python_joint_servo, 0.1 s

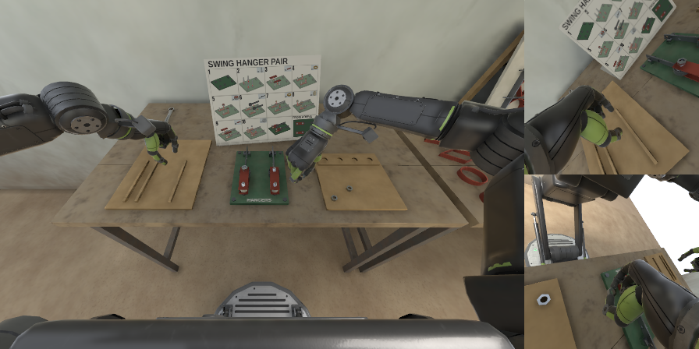R joints 98 38 -103 90 133 -77 -86, 428 -117 54, 2 -1 -100, -63 77 -2, 5, tips 18 32 106, 18 60 108, 7 44 65, -10 42 57, -22 41 52. L joints 126 68 -121 119 79 -56 40, 466 267 113, 0 0 -100, -97 26 0, 22, tips 15 -21 124, 15 -72 125, 7 -44 74, -10 -40 66, -21 -39 59. Torso joints 327. Base. Head 0 50. Camera 100 1 461, 64 0 -77, 0 -100 0
right.servo_j([1.719, 0.663, -1.800, 1.564, 2.323, -1.338, -1.500])
right.gripper.move(0.005)
right.move_thumb(0.018, 0.032, 0.106)
right.move_index(0.018, 0.060, 0.108)
right.move_middle(0.007, 0.044, 0.065)
right.move_ring(-0.010, 0.042, 0.057)
right.move_little(-0.022, 0.041, 0.052)
left.servo_j([2.194, 1.195, -2.111, 2.083, 1.386, -0.979, 0.694])
left.gripper.move(0.022)
left.move_thumb(0.015, -0.021, 0.124)
left.move_index(0.015, -0.072, 0.125)
left.move_middle(0.007, -0.044, 0.074)
left.move_ring(-0.010, -0.040, 0.066)
left.move_little(-0.021, -0.039, 0.059)
torso.move(0.327)
base.move(0.000, 0.000, 0.000)
head.move(-0.001, 0.871)

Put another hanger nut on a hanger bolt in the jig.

right.servo_j([1.697, 0.493, -1.757, 1.482, 2.335, -1.405, -1.567])
right.gripper.move(0.000)
right.move_thumb(0.018, 0.035, 0.105)
right.move_index(0.019, 0.056, 0.106)
right.move_ring(-0.010, 0.041, 0.058)
right.move_little(-0.021, 0.041, 0.052)
left.servo_j([2.193, 1.196, -2.112, 2.084, 1.384, -0.977, 0.694])
left.gripper.move(0.021)
torso.move(0.328)
